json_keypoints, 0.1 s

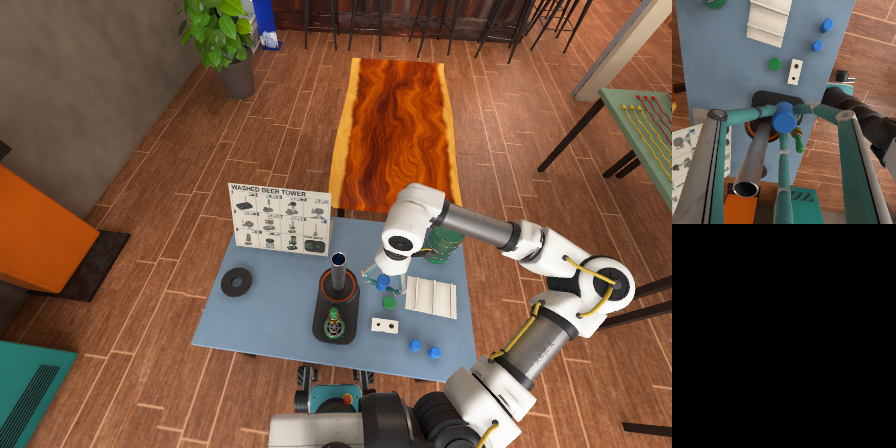R 378 -145 369, 0 0 -100, -89 45 0, 30, tips 0 -20 199, 18 11 199, -20 11 199. Base. Camera 109 -10 1115, 53 0 -85, -2 -100 0
{"arm": {"points": [378.6, -145.3, 488.8, 400.1, -156.4, 368.7, 356.0, -134.0, 368.9], "thumb": [0.0, -20.1, 198.7], "index": [17.7, 11.0, 199.3], "middle": [-19.5, 11.2, 199.3]}, "base": [0.0, 0.0, 0.000]}

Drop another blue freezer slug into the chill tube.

{"arm": {"points": [398.2, -103.9, 527.3, 413.5, -111.2, 407.2, 382.5, -95.4, 407.3], "thumb": [0.0, -5.7, 194.2], "index": [-3.4, -1.0, 191.3], "middle": [1.7, -0.4, 191.5]}, "base": [0.0, -0.2, 0.000]}
